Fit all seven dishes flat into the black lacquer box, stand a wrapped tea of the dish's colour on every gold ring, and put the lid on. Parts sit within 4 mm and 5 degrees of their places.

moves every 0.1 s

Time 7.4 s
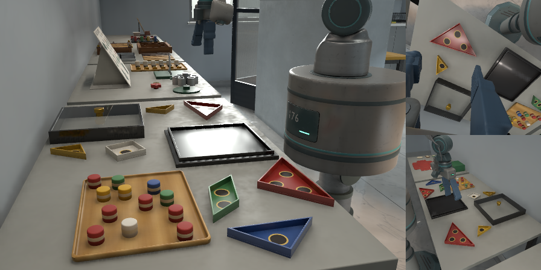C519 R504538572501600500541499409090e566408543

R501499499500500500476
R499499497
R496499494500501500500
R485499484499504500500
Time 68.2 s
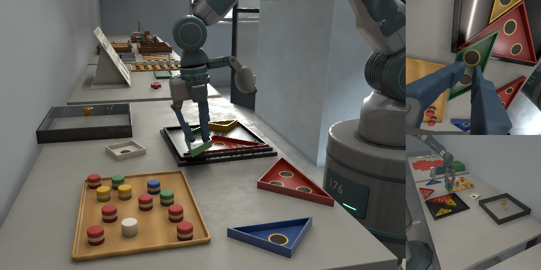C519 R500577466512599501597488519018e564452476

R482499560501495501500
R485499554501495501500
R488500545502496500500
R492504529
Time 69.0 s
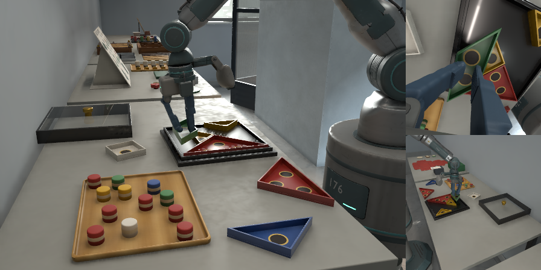C519 R491582496511599503596488527018e557457488

hold
hold
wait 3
R502498499
hold
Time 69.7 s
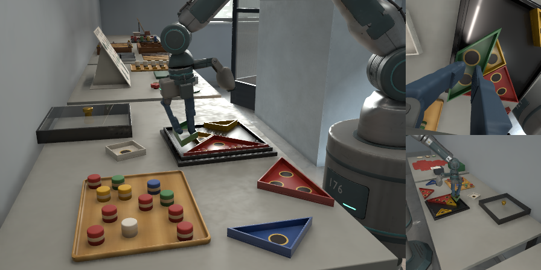C519 R491582496511599503596488527018e557457488

hold
R501498499
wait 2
R502500499
R503503499
R503505499
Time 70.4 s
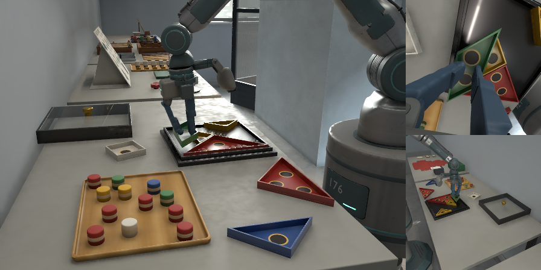C519 R491583496511599503596488527018e557457488

R502507499
R501508499
R501509499
R501509499
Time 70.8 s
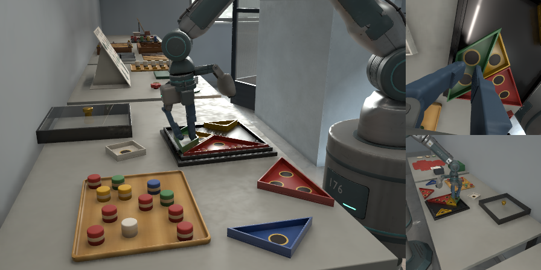C519 R491587495511599503596488527018e555459488

R501509499
R500506499
R500503499
R500500499
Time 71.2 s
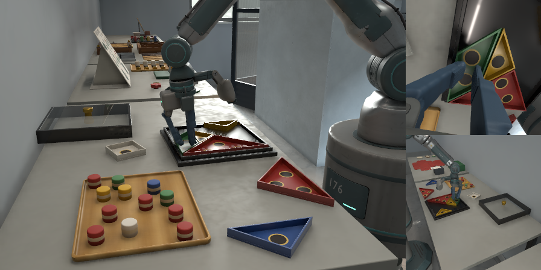C519 R491590495511599503596488527018e553461488

hold
hold
R500499499500500500494
hold
hold
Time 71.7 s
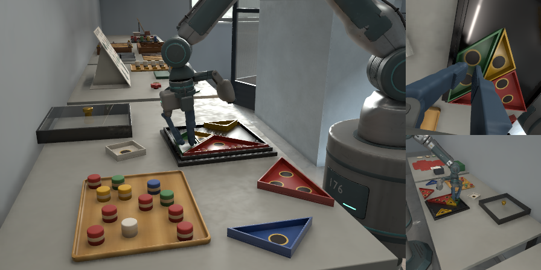C519 R491590495511599503595488527012e553461488

hold
hold
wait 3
R501493500
R502485499
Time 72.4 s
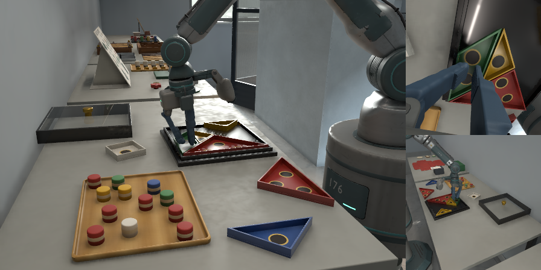C519 R491589495511599503596488527012e553461488

R505475496
R511469491
R524476481
R536488471500500501540
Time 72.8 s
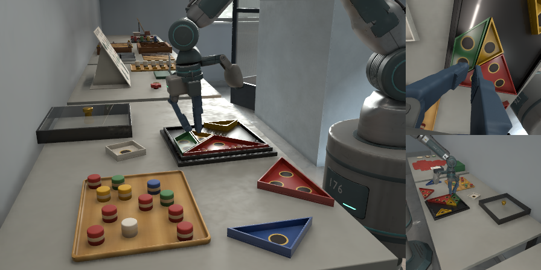C519 R498579490511599503596489527012e561454485

R545496463
R549498460499500501500
R551499459
R551499459499500501500
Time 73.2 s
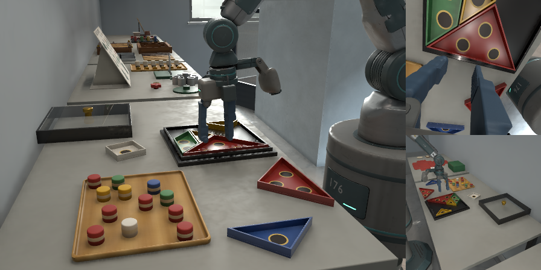C519 R518579473509600503596491527052e575445479

R551499458
R551499458499501501500
R550499458
R550499459498500500500
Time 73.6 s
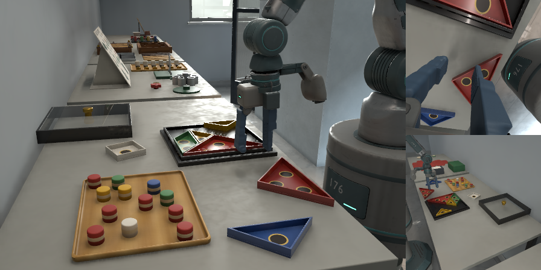C519 R540579456506600503596493526052e590440473

R546499463498500500500
R539499468
R525500479499500500500
R513502489
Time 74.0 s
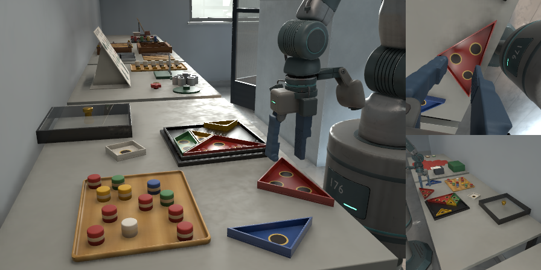C519 R554579445505600503596494527052e599437470

R505506496
R502508499
R500506500
hold
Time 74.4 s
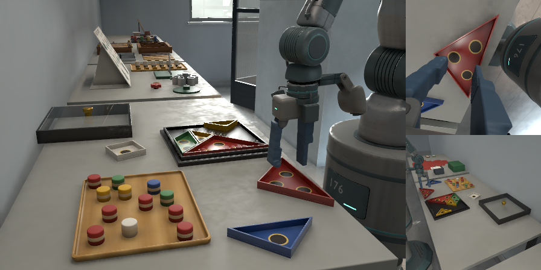C519 R555582444506600502596494527052e597438469

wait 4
R501499501
hold
R500500501
hold
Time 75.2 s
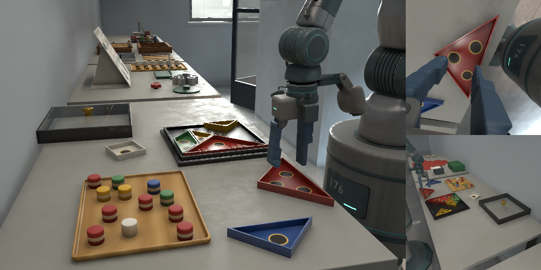C519 R554582445506600502596494527052e597438469

hold
R501504501
R501511501
R501517501
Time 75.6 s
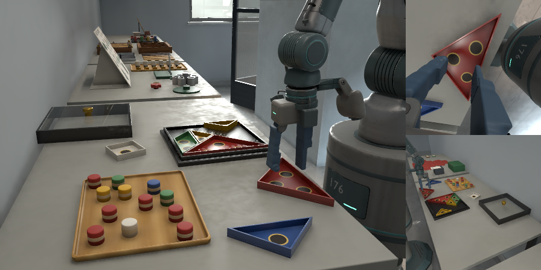C519 R554586445506600502596494527052e594439468

R500519501
R500517501
R501512501
R501507501
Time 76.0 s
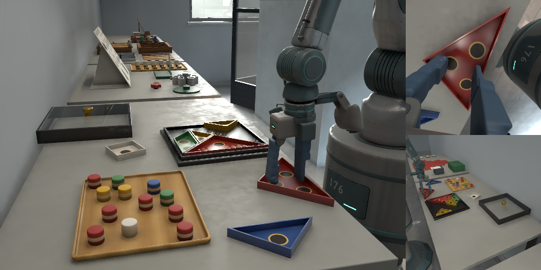C519 R554592445506600502596494526052e587442464

R501503500500500500518
hold
hold
hold
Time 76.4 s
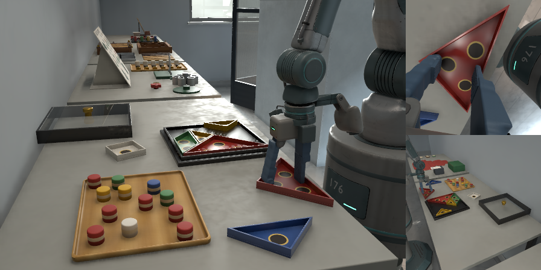C519 R554593445506600502596494526063e586443463

hold
hold
hold
hold
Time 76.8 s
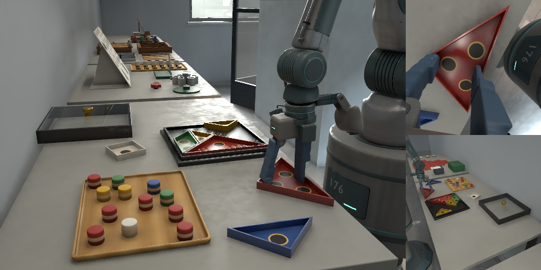C519 R554593445505600502596494526066e586442463

hold
hold
R501494501
R501486501
R500472502
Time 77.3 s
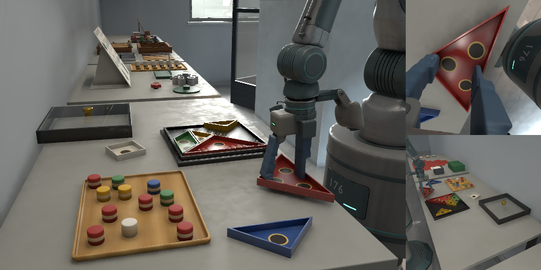C519 R554589445506600502596494526066e589441465

R498462506
R494466518
R489477532
R484489545
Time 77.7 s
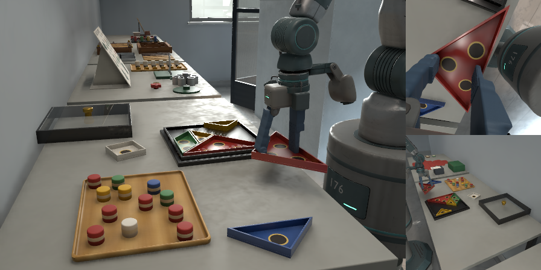C519 R551577454506600501596494527066e600437473

R481496554
R480499559
R481499560501500501500
R483499561
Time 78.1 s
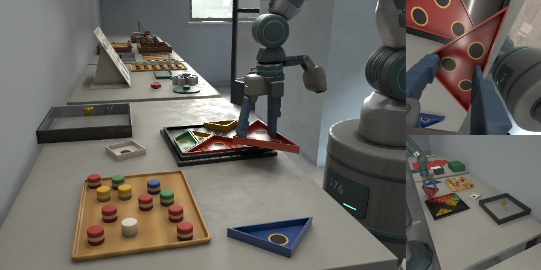C519 R543577475506600500596494527066e597437480

R484499561
R486499561
R487499560
R489500555
